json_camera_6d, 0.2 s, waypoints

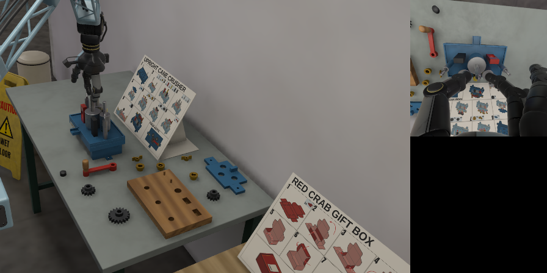R -427 -164 1632, -14 81 57, -53 -54 65, 29, tips 0 -28 176, 30 112 167, 0 25 178, -30 114 165. Base. Camera 973, 10 -85 -52
{"arm": {"position": [-0.427, -0.164, 1.632], "rotation": [-0.838, 0.211, -0.503, -0.528, -0.545, 0.652], "gripper": 0.029, "thumb": [0.000, -0.028, 0.176], "index": [0.030, 0.112, 0.167], "middle": [0.000, 0.025, 0.178], "ring": [-0.030, 0.114, 0.165]}, "base": [0.000, 0.000, 0.000]}

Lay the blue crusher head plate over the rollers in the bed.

{"arm": {"position": [-0.425, -0.181, 1.622], "rotation": [-0.838, 0.211, -0.503, -0.528, -0.544, 0.652], "gripper": 0.028, "thumb": [0.000, -0.027, 0.176], "index": [0.030, 0.122, 0.159], "middle": [0.000, 0.025, 0.178], "ring": [-0.030, 0.124, 0.158]}, "base": [0.000, 0.000, 0.000]}
